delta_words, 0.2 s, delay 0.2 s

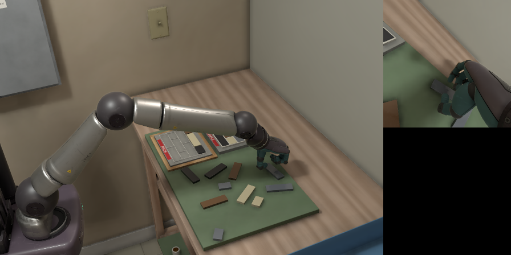R 185 928 1141, 0 100 0, 87 0 49, 16, tips 17 25 106, 17 69 108, 6 43 74, -10 40 66, -21 39 59. Base. Camera 969, -4 56 83, 100 7 0

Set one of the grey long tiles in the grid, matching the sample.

R right 7 down 10 near 5 ccw 1 close 1t500500500i500500500m500500500r500500500l501500499 B500500500
